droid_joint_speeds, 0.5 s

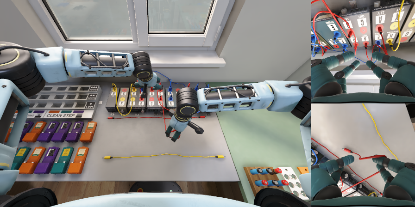R joints 89 39 -107 122 79 -76 -56, 363 -98 118, 1 0 -100, -78 63 -1, 33, tips 19 -24 109, 19 25 110, -19 42 134, -19 -58 131. L joints 101 21 -110 92 72 -60 -21, 578 27 196, 47 -9 -88, 17 98 -1, 32, tips 19 24 109, 19 -24 109, -19 -16 131, -19 16 131. Torso joints 725. Base. Head 0 53. Camera 132 0 636, 60 0 -80, 0 -100 0

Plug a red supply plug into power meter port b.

[0.09, 0.01, 0.11, 0.05, 0.15, -0.11, 0.01, 0.72, 0.000, 0.000, 0.000, 0.000, 0.000, 0.000, 0.000, 0.000, 0.000, 0.000, 0.000, 0.000, -0.01, -0.01, 0.00, -0.03, 0.01, 0.01, -0.02, 0.71, 0.000, 0.000, 0.000, 0.000, 0.000, 0.000, 0.000, 0.000, 0.000, 0.000, 0.000, 0.000, 0.000, 0.000, 0.000, 0.000, 0.00, 0.00]
